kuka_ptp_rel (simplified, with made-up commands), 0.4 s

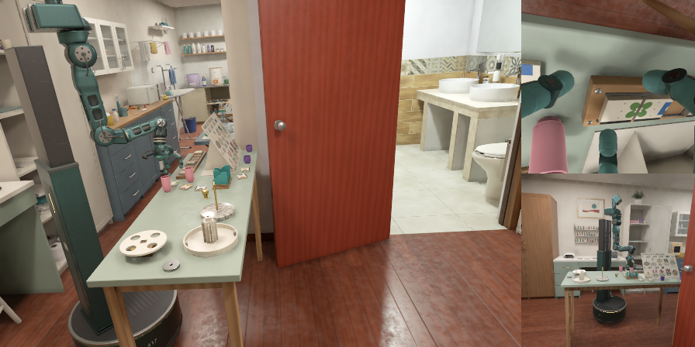R joints 7 -4 103 -15 -112 -36, 374 -42 60, 35 9 -93, 83 43 35, 68, tips 0 -42 153, 37 21 153, -37 21 152. Torso joints 824. Base. Camera -419 -1558 601, 64 69 -34, 71 -70 -7

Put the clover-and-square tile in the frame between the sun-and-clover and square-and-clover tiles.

PTP_REL {A1 5.17, A2 4.37, A3 -2.77, A4 -12.81, A5 0.26, A6 -42.32}
GRIP(68.3)
